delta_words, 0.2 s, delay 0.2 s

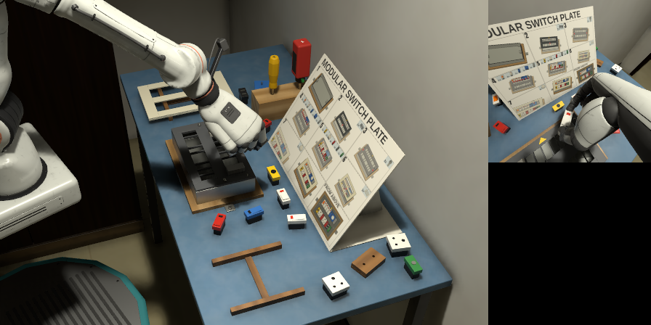R -7 997 1187, 4 88 47, 79 26 -55, 22, tips 21 37 176, 22 96 178, 9 63 89, -15 60 80, -31 59 73. Base. Camera 1155, 0 67 74, 100 1 0

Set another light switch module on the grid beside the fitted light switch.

R left 28 down 2 away 46 tipnear 2 ccw 22 tipright 6 close 15t502525493i503476493m500500500r500500500l501500501
